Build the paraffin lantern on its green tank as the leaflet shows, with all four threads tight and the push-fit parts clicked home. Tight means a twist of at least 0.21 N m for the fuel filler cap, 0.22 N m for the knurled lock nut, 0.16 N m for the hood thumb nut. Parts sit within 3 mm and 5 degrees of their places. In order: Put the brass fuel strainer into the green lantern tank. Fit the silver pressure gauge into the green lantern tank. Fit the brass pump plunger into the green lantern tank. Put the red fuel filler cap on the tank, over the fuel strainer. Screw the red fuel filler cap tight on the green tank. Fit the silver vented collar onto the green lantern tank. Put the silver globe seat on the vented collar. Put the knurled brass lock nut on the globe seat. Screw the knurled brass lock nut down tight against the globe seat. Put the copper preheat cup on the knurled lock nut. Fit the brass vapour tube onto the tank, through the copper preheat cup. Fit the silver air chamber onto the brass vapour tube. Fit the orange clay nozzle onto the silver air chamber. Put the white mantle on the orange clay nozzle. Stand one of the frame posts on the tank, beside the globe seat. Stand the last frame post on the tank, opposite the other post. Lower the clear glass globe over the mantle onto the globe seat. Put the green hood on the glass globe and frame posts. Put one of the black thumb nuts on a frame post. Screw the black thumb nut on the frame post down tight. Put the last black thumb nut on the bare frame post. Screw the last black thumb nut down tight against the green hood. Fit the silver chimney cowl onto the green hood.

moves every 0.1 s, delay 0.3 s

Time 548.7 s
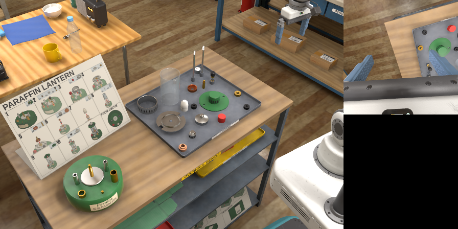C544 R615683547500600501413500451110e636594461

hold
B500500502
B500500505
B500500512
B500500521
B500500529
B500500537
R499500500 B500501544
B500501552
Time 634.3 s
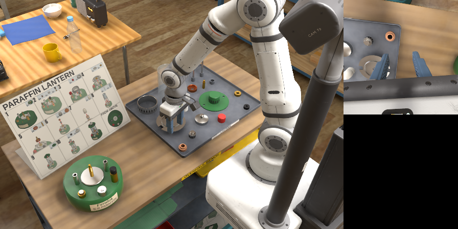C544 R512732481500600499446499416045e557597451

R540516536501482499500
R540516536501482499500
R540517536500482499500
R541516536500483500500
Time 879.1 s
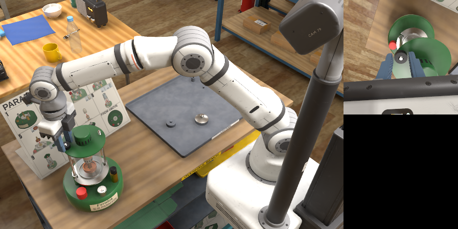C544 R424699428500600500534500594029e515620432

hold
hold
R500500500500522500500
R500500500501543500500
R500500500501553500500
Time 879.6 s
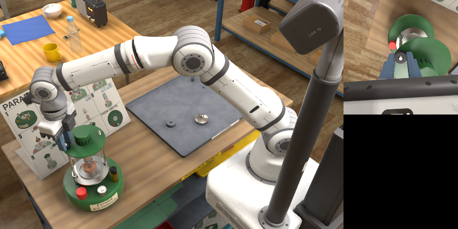C544 R424699428500600500537500593022e515620432

R500500500501553500500
R500500500501554500500
R500500500501554499500
R500500500501554499500
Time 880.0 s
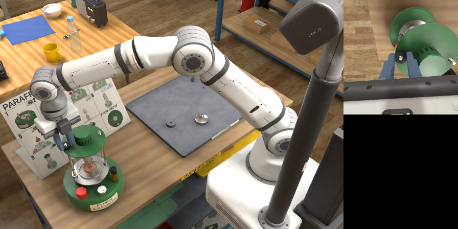C544 R424699428500600500586500551022e515620432

R500500500501553499500
R500500500501553500500
R500500500501554500500
R500500500501554499500
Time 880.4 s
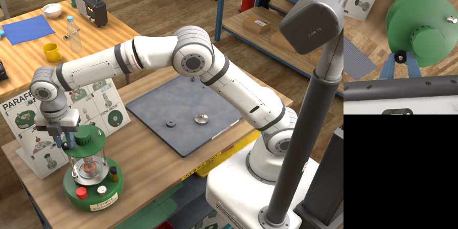C544 R424699428500600500594500467022e515620432

R500500500500554499500
R500500500500553500500
R500500500501553500500
R500500500501554500500
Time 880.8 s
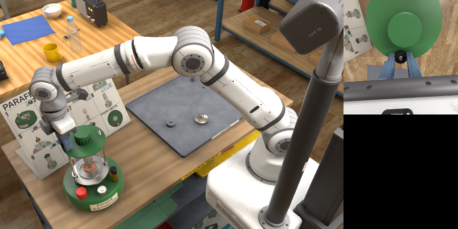C544 R424699428500600500552500415022e515620432

R500500500501554500500
R500500500501554500500
R500500500501552500500
R500499500500544500500
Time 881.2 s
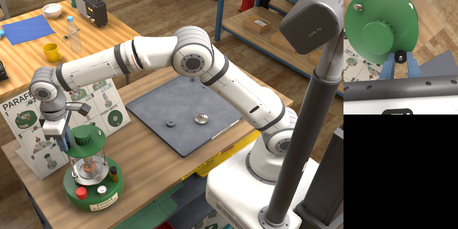C544 R424699428500600500468500405022e515620432

R500499500500535500500
R500500500500489500500
hold
hold
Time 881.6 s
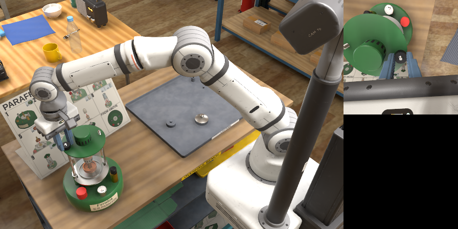C544 R424699428500600500424500435023e515620432

hold
R500500500500500500500
R500500500500503500500
R500500500500511500500
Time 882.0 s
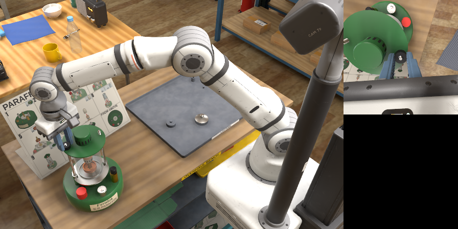C544 R424699428500600500439500420022e515620432

R500500500500518500500
R500500500500521500500
R500500500500493500500
hold
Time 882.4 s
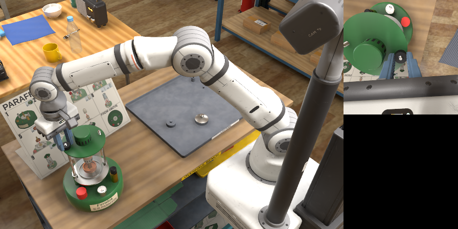C544 R424699428500600500430500429022e515620432

hold
hold
R500500500500500500500
R500500500500500500510
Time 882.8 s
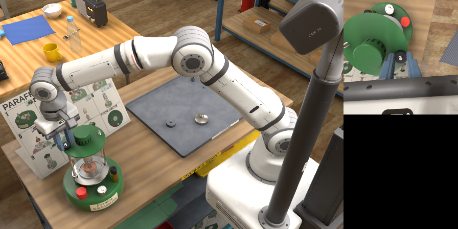C544 R424699428500600500434500425022e515620432

R500500500500500500508
hold
hold
hold
hold
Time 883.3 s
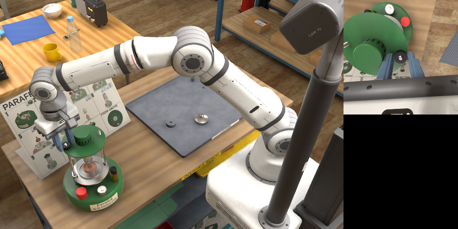C544 R424699428500600500434500425031e514620432

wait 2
R501489500
R501478500
R504467503
R510462507
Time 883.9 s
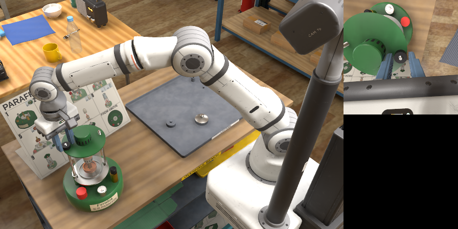C544 R424698428501600500434500425030e515620432

R522467515
R534479523500500500509
R542497528
R543510530500499500500
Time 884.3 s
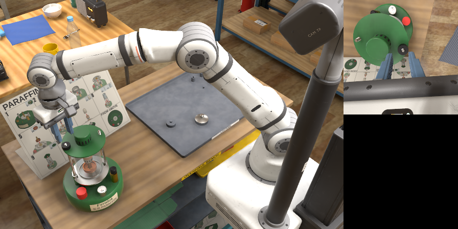C544 R429684431500600500434500425030e521614433

R543518529
R543520529
R543520529
R542520529
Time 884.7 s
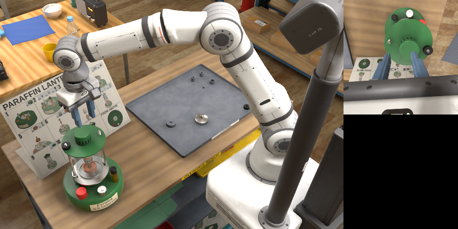C544 R446687443500600500435500424039e536604438

R542520529500499499500
R543519529
R543519529
R543520529
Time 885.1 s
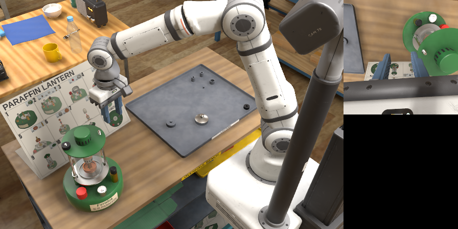C544 R464695455500600500435500424039e548599441

R542520529500499500500
R542520529
R542520529
R543519528
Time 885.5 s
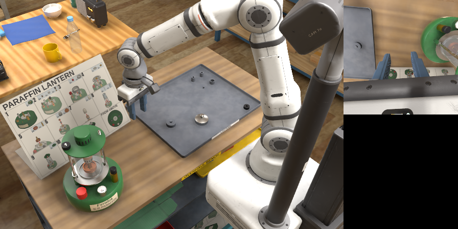C544 R482704467500600499436499423039e557596444

R542519529
R542520529501499500500
R542520529
R542520529
